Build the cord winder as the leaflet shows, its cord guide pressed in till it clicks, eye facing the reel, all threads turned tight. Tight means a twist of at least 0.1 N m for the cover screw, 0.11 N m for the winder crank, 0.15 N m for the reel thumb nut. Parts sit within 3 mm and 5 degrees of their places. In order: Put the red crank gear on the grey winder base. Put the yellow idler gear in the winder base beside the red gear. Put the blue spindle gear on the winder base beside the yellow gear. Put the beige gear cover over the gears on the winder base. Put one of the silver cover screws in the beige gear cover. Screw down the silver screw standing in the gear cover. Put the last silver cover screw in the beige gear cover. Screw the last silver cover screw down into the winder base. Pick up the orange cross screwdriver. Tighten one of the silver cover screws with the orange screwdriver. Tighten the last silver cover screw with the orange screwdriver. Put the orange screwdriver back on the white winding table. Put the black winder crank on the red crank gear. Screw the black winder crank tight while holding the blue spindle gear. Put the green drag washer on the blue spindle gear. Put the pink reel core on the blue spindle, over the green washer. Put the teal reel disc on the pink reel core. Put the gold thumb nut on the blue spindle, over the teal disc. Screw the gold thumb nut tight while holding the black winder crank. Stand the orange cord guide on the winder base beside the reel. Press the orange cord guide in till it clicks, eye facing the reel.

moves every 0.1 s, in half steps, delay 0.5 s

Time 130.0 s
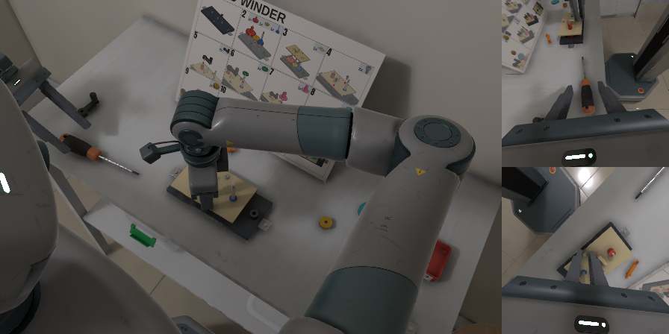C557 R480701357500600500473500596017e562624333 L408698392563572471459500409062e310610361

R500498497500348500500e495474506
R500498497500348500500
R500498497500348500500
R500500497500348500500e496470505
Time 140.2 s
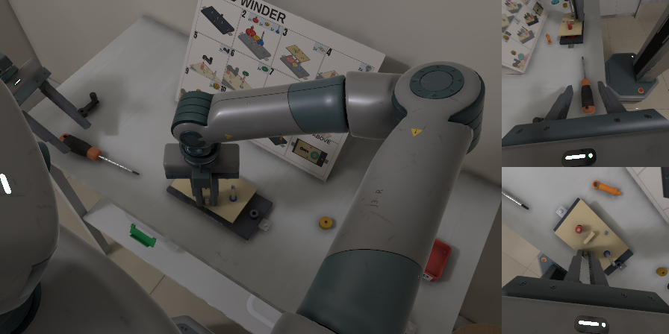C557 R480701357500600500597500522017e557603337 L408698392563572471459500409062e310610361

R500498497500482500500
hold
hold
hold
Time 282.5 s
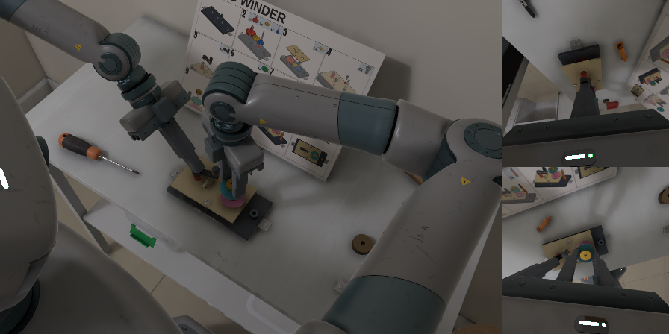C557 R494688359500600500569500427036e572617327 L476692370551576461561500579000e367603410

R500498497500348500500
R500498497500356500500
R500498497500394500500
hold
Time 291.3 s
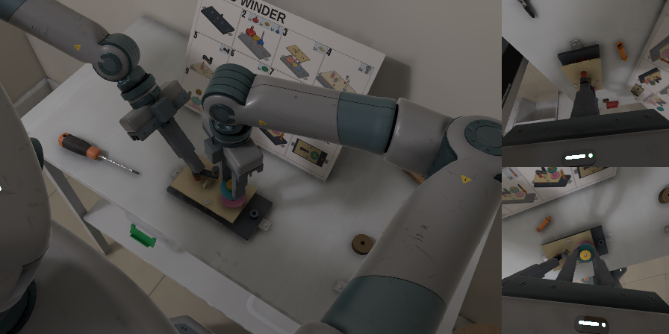C557 R494689359500600500552500415025e572616327 L476692370552576460561500579000e367604410

R502502499500546500500e498502501
R502500499500592500500
R502500499500628500500
R502500499501644502500
R502500499501650502500
R502500499501652502500
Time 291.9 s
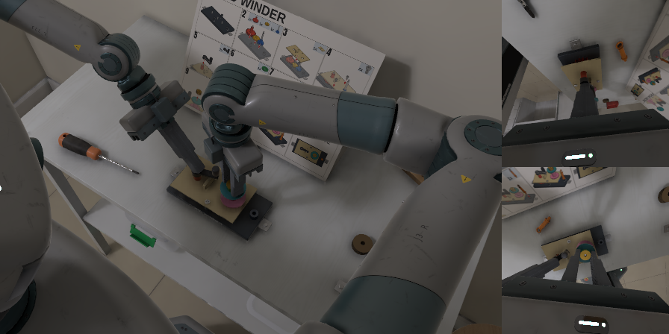C557 R494689359500600500547500412024e572616327 L476692370552576461561500579000e367604410

R502500499500654503500e498522497
R502500499500654503500
R502500499500654500500
R500500497500654500500
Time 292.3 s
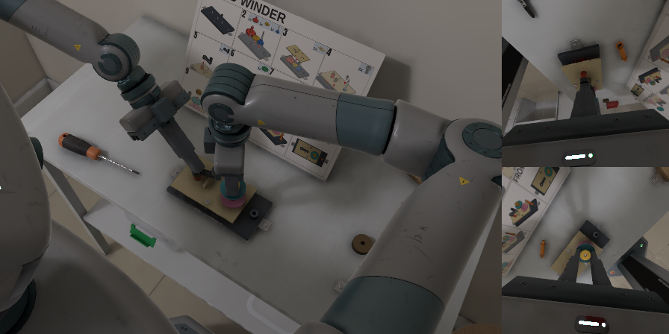C557 R494689359501600500477501403024e572619327 L476692370552576460561500579000e367604410

R500500497500654500500
R500500497501654502500e496524498
R500500497501654502500
R502500499500654503500
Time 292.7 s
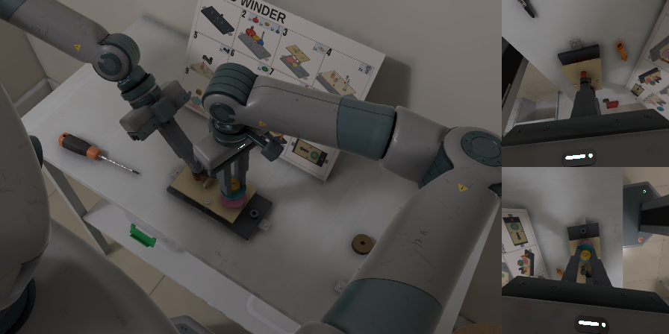C557 R494689359500600500408500461024e572622326 L476692370552576460561500579000e367603410

R500500500500654503500
R500500500500654503500
R499500498500654500500
R500500497500648500500e492526499
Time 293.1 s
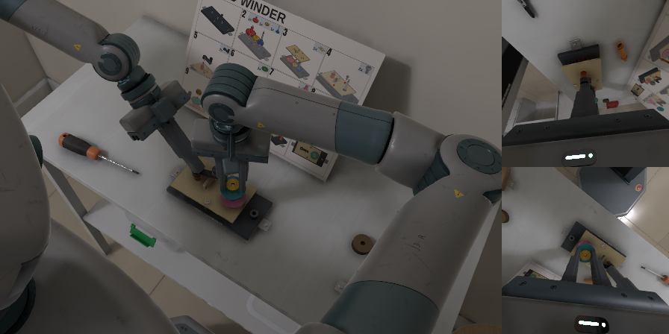C557 R494689359501600500405501532024e571626326 L476692370552576460561500579000e367604410

R502500499500610500500
hold
hold
hold
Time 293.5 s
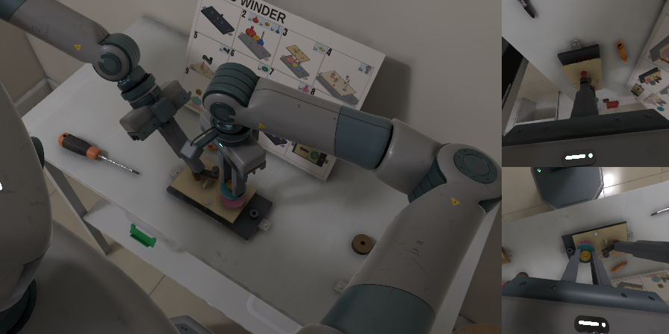C557 R494689359500600500459500591025e571630325 L476692370552576460561500579000e367604410

R503500498500506500500
hold
hold
L504526495502514503500
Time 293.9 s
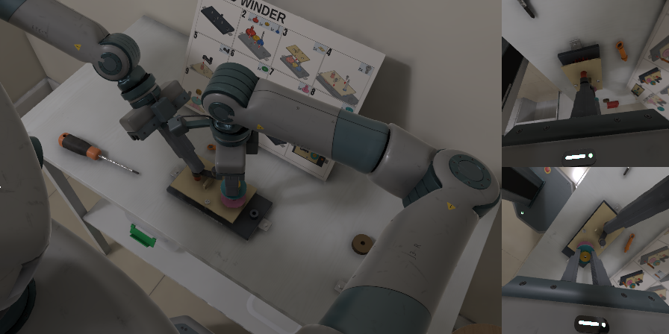C557 R493689359500600500504500600025e570633325 L476692370552576460561500579000e367604410

L503526493502530503500
L501526492502544503500
L501526492501550502500
L499526491501552502500
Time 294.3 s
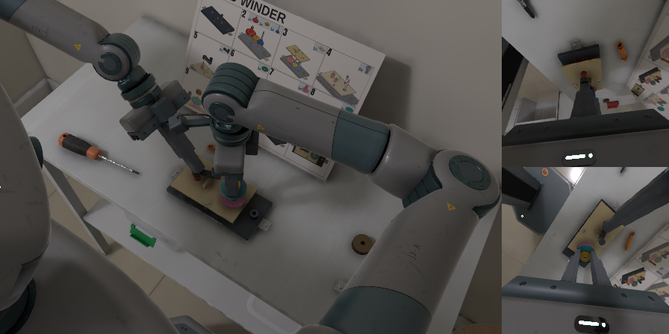C557 R493689359500600500505500600025e570633325 L476692370552576460561500579000e367604410

L497526492503552500500
L497526492503554500500
L495526493504554502500e573516517
L495526493504554502500e575514516
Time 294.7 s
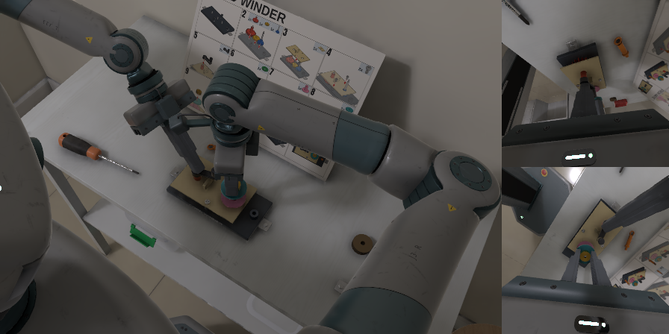C557 R494689359500600501506499600025e571633324 L476692370543576451575500566000e371606411

L495526493504550502500e578512514
L497526495504538502500
hold
hold
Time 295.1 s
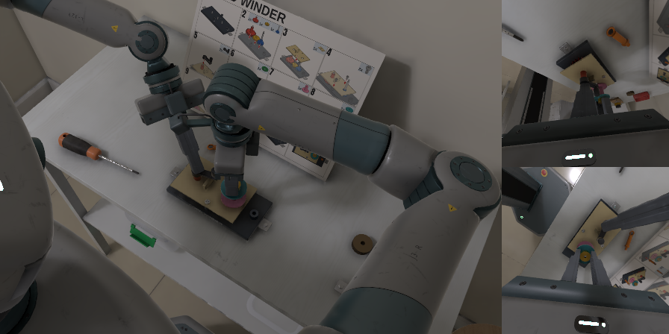C557 R494689359500600501506500600025e571633325 L476692369528575440590500543000e379609413

hold
hold
hold
R502500499499500498511 L499506496
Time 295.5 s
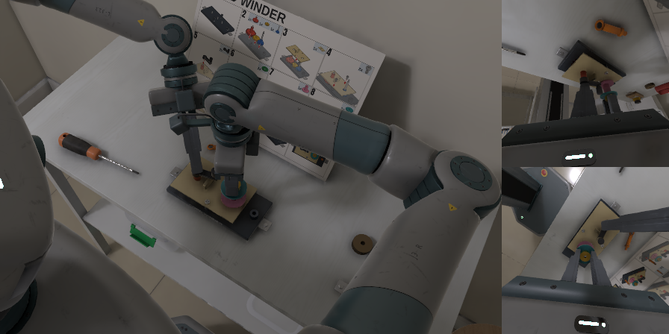C557 R494689359500600500506500600025e570633325 L475692369513575436598500521000e388609415

L498482497506500501500
L492452503508500501500
R500496497500498500500 L481422515513500501524
R498480497501488502500 L454416542522500504500e450424488
R496466498501472504496 L426430572531500505538e433426481
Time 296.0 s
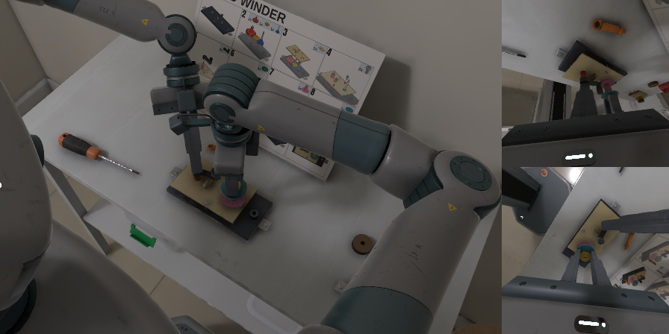C557 R494689359500600501506500600025e570633325 L475692369513575436598500520000e388609415

R495462506500438510500 L403450595536500509500e411436474
R492464513496404515500e510466500 L393464609537500508500e409452468
R490472517493382517500e507448507 L390478611536500509500e408466467
R489476520491372519500e498450514 L390486611536502509500e413478466
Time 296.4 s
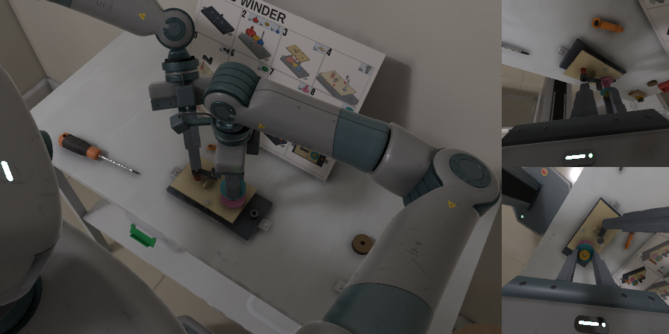C557 R494689359500600500506500600036e570632325 L474685371513578439598500520021e384603414

R491478521488368518500 L389492610536500509500e416486464
R492482523486364515500 L389494610536500509500
R493484525482360513500 L387500614536500509500
R495486528480358509500 L383504616536500509500
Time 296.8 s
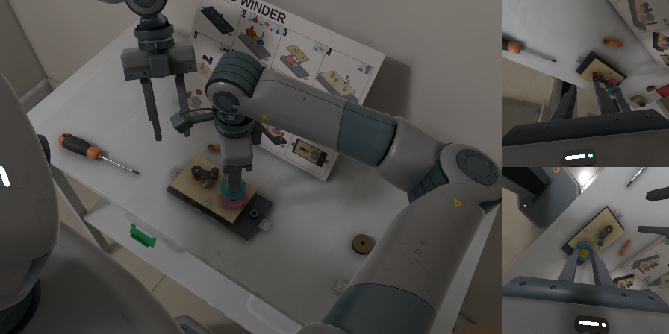C557 R493683361494600497463501593032e571627326 L457677387510590457598499521044e369593410

R497488531477356506500e415450560 L385512615537500508500e428514460
R500490534478354501500e406416564 L390518611537502508500
R500492539478354496500e390382563 L406524593533502509500e449516470
R502494545480354492500e381378557 L429528569525500507500
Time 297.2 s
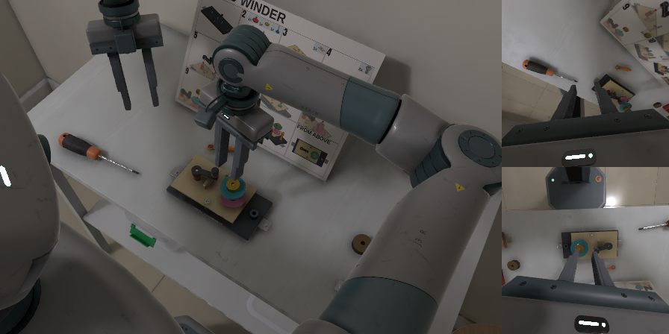C557 R491680364492599486416501553032e567621330 L442676403506596472598500521044e355592403

R502496555482354488500e378406549 L455520544516500506500
R502506562484354484500
R496524578489370484500 L493506507
R488548594494392485500
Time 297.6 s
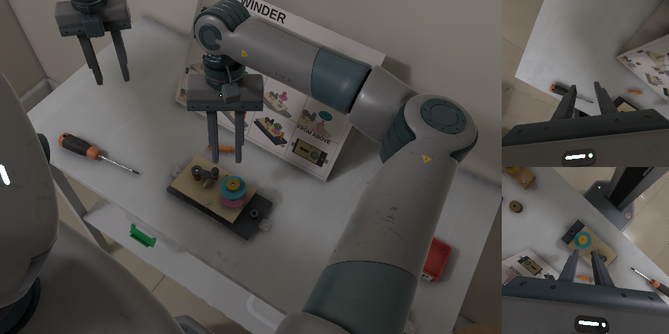C557 R491679370507596472402501478032e553611340 L424678421503600491598499520044e343596397

R482582593498428490500
R481614581498458494500e421588519 Le505500504
R486620556e438596512
R491606533e459590504 L500498497
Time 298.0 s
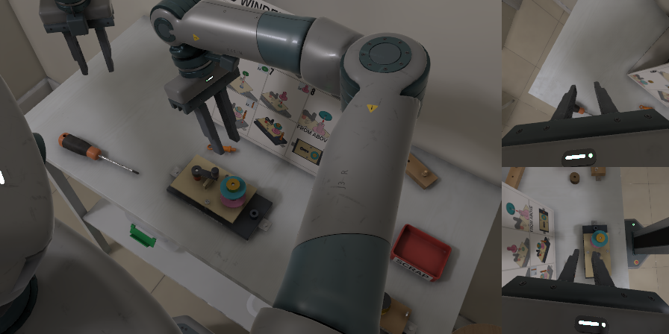C557 R490679379534592479447500415032e535599346 L417682428500600499598500520044e341596395

R496574515503498500500e474558501
R498540504e486532500
Re493516500
hold
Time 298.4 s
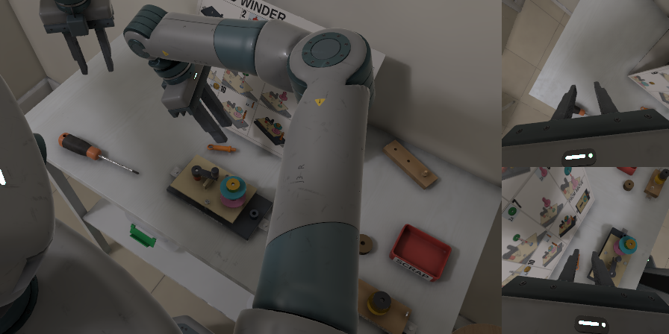C557 R488692393545589492483499401032e522609350 L417682428500600500598501520044e341596395

R500502497
hold
hold
hold
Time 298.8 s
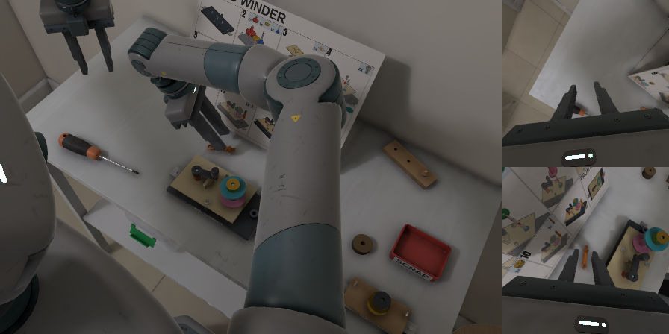C557 R487703396545589493485500401032e519615350 L417682428500600500598500520044e341596395

hold
hold
hold
R498510494500498500500 Le500510500
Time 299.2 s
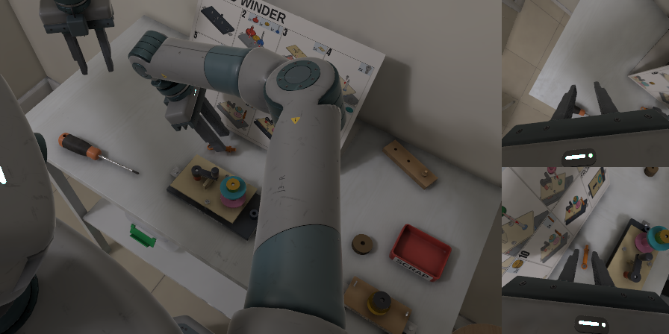C557 R487704396545589493485500401032e520616350 L417682428500600500598500520044e341596395

R497522492
R497530492
R498528494
hold
R500510497
hold
R500500497500498500468
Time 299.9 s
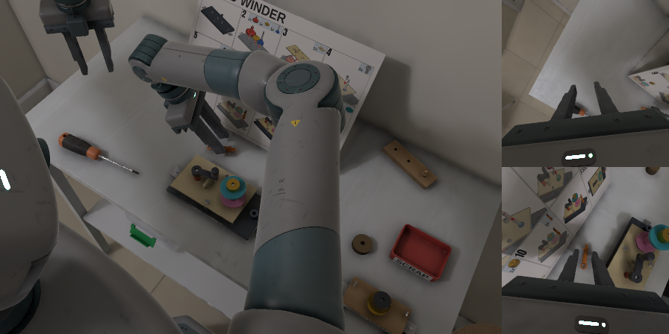C557 R487707395545589493486500401032e520618350 L417682428500600500598500520044e340598395

hold
hold
hold
hold
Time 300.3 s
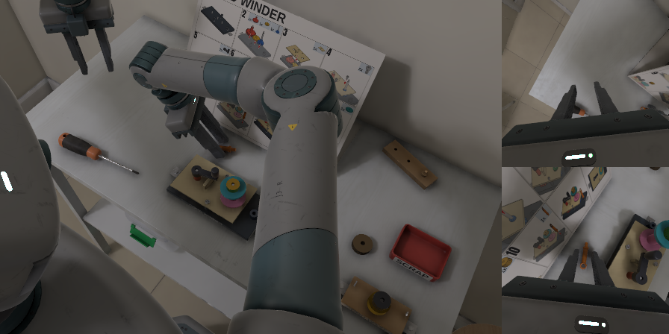C557 R487709395545589493486500401032e519620350 L417682428500600500598500520044e340598395

hold
R500474497502500503500
R501448494503500508500
R506412484504496527500
R510386469505494545500
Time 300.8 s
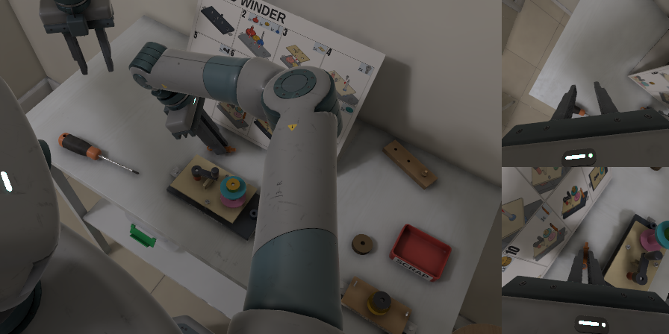C557 R487709395545589493487500401010e519620350 L417682428500600500598500520044e340598395

R519376450506490564500e691428442 Le504498502
R525374434506488579500e721452411
R529386419506486589500e732490381 Le501502502
R533400408505486597500
R536420399502484601500
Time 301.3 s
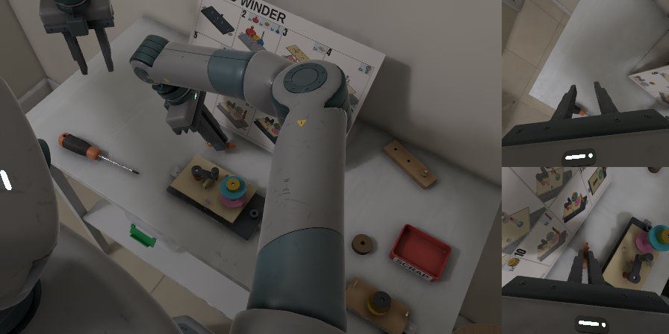C557 R487701394539592495488500401010e530612348 L417682428500600500598500520044e341598395

R542438390501482609500
R548458383499482613500
R551494381496482616500
R553530384495484611500
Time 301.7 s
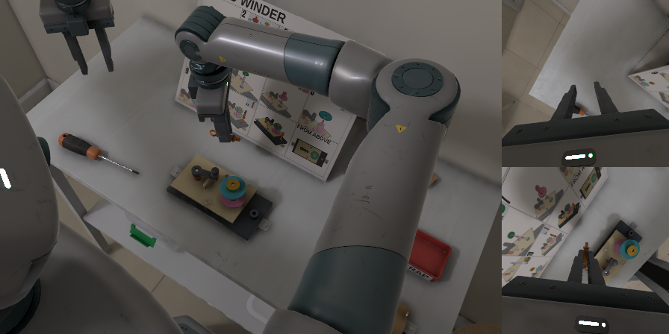C557 R490683385499600500494500400010e565608333 L417682428500600500598500520044e340597395

R545572405493486595500
R535602429496490574500
R522606455496494547500
R510592473498498526500
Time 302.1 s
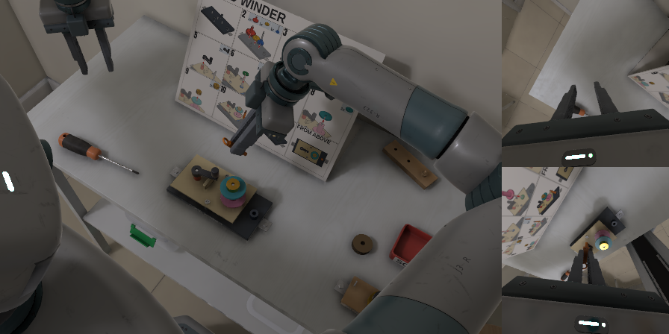C557 R497674368445583497504499400010e592629302 L417682428500600500598500520044e340598395

R505560487
hold
hold
R500504497
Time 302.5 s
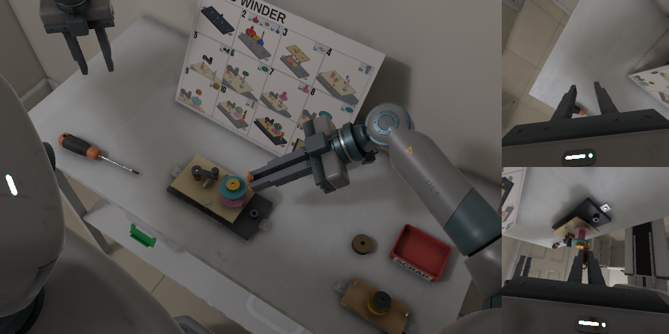C557 R504687353411544489513500401010e594655281 L417682428500600500598500520044e340598395

hold
hold
hold
R502508499
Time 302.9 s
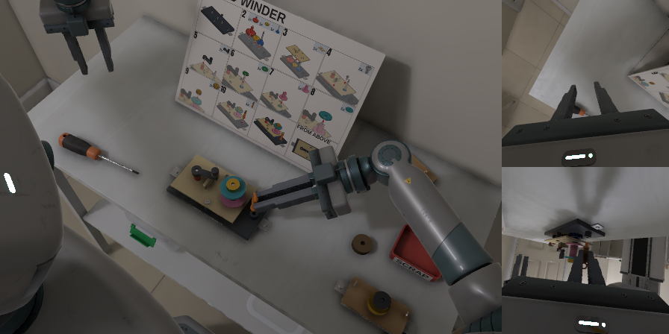C557 R505694352409540489513500401010e592660279 L417682428500600500598500520044e340598395

R503516498
R503522498
R500524497
hold
R502514499
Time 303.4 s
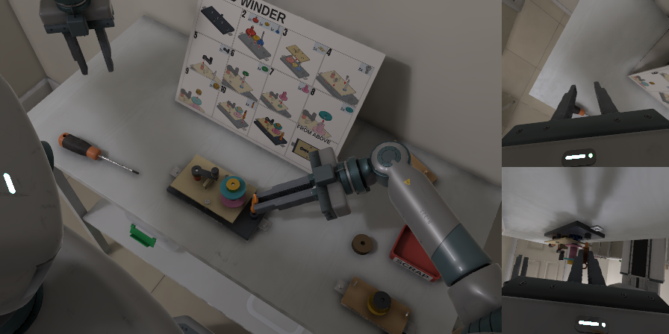C557 R505695352409540489513500401010e592660279 L417682428500600500598501520044e340598395

hold
hold
hold
R502498499500500500515
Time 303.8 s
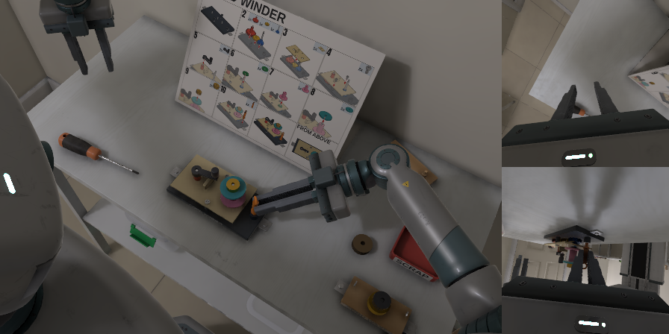C557 R505698352409540488513500401010e591662279 L417682428500600500598500520044e340598395

hold
hold
hold
R499498496
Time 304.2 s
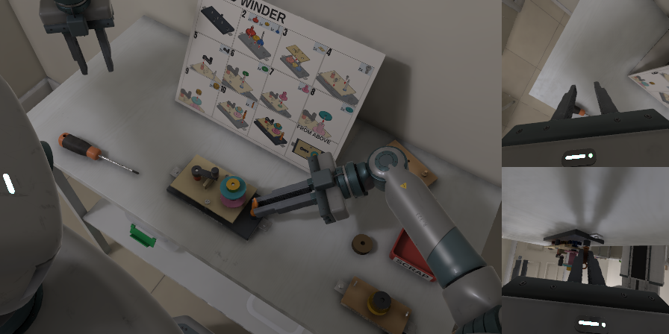C557 R505699352409540488513500401010e591662279 L417682428500600500598500520044e340598395

hold
R500486497
R500464497e512478506
R500440497498502497496
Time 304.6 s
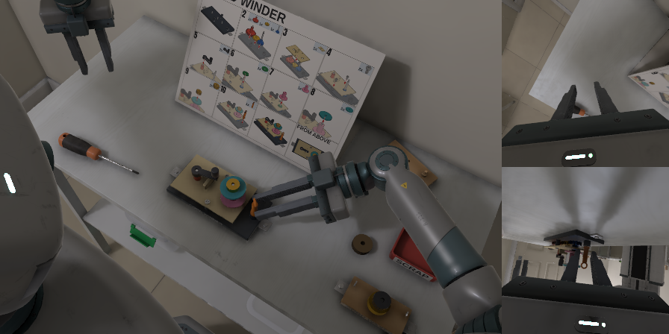C557 R505699352409540488513500401025e591662279 L417682428500600500598501520044e340598395

R500422497493504490500
R500426497481512477500
R500446497465524456500
R498470497451538441500
R498486497443550430500
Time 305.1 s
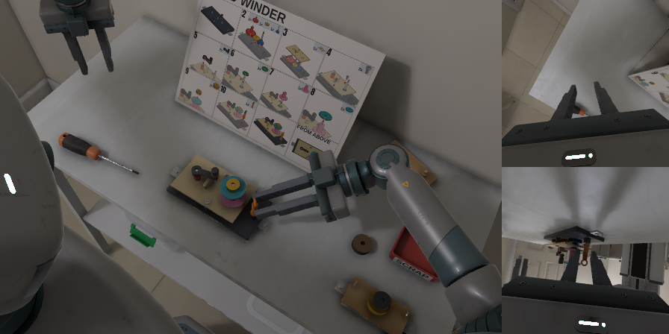C557 R505695352409540488512499401021e592660279 L417682428500600500598501520044e340598395

R499496498444560427500
R500498497448566426500
R502500499456570426500
R503500498464574428500
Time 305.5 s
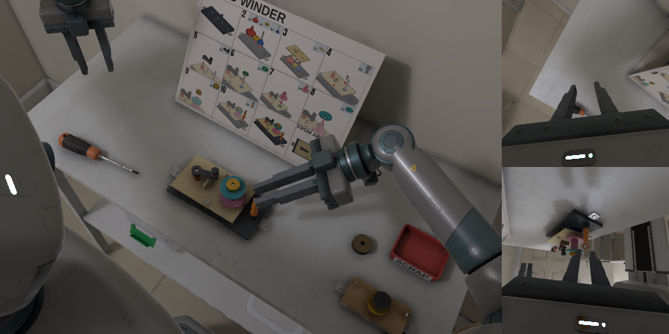C557 R505686352420559490497479402021e597647282 L417682428499600500598501520044e340598395

R503500498471578430500
R503502498476582431500
R504502499483584431500e433402606
R504502499490580436500 Le505500504
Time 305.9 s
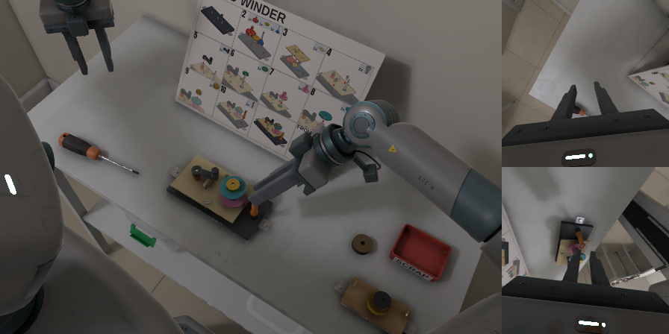C557 R504686352443582493459464416021e598628292 L417682428499600500598501520044e340598395

R504506499498566448500
R503510498501548463500
R503506498502528479500
hold
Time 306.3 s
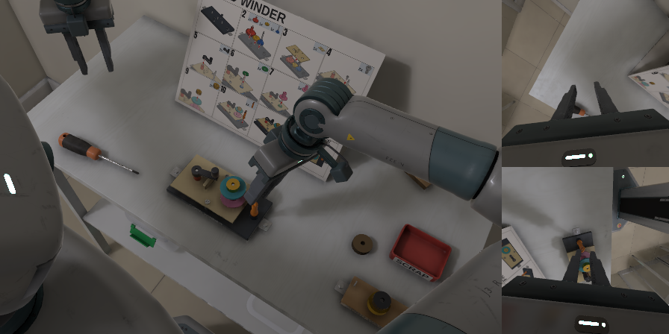C557 R505687352475597497418477448021e591612307 L417682428499600500598501520044e340598395

hold
hold
hold
hold
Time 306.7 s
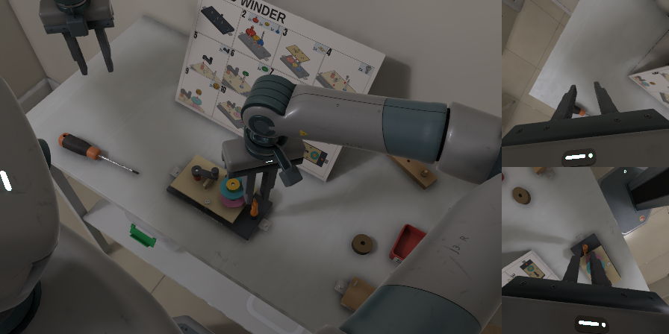C557 R505688352499600500403499475021e582604318 L417682428500600500598501520044e340598395

R499512498500502500500e497504502
R498524497500504500500 Le504496502
R498534497
R498532497
R499526496
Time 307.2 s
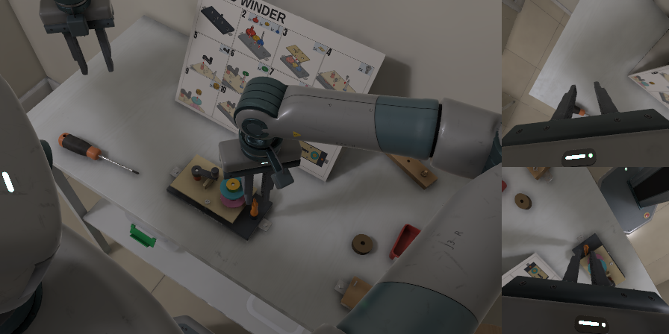C557 R505688352500600500403500477021e581604319 L417682428500600500598500520044e340598395

R500514497
hold
R500502497500500500478
hold
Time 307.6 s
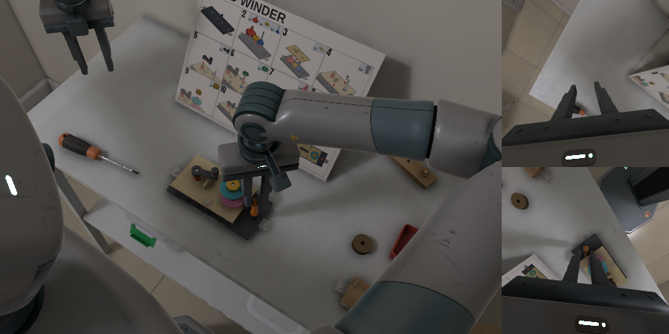C557 R505693352500600500402500479021e581606320 L417682428500600500598500520044e340598395

hold
hold
hold
hold
